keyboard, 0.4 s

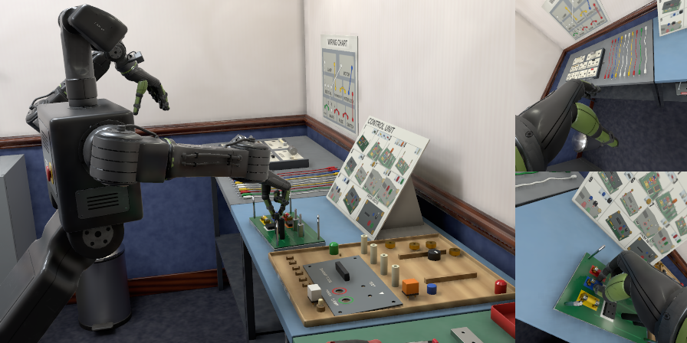R 31 538 1623, 0 100 -3, 97 1 25, 0, tips 15 36 124, 16 56 125, 7 45 63, -10 42 56, -22 42 51. L -350 258 1868, 0 100 -1, -70 -1 -71, 96, tips 15 12 123, 21 -106 124, 4 -106 125, -13 -107 122, -28 -104 102. Base. Camera 579, -1 25 97, 100 5 0

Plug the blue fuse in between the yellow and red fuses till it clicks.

R> a1 f1 s1 k1
